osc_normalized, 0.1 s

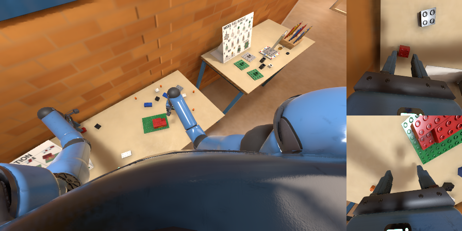R 480 -101 807, 0 0 -100, 38 92 0, 67. L 504 579 797, 0 0 -100, -90 -44 0, 40. Base. Camera 91 -13 1571, 42 -9 -90, -22 -98 0

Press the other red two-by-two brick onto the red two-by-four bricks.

[0.000, 0.000, 0.000, 0.000, 0.000, 0.000, -0.42, 0.000, 0.000, 0.000, 0.000, 0.000, 0.000, 0.14, 0.000, 0.000, 0.000]
